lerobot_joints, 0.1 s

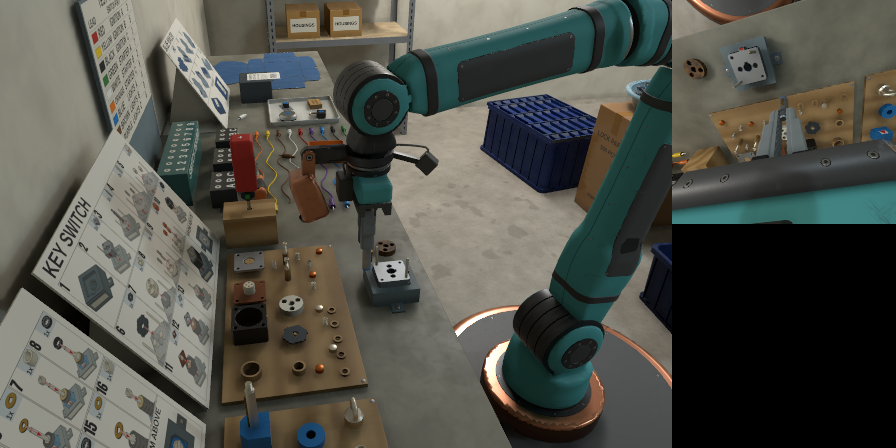R joints 8 -16 115 0 80 8, 485 -57 148, 1 0 -100, 27 96 0, 8. Camera 791 529 596, -34 -77 -54, -91 41 -1
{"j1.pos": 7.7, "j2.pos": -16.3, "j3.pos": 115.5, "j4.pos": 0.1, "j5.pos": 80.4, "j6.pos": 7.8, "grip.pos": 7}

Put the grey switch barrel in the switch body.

{"j1.pos": 12.8, "j2.pos": -21.0, "j3.pos": 119.6, "j4.pos": 0.1, "j5.pos": 81.0, "j6.pos": 2.1, "grip.pos": 0}
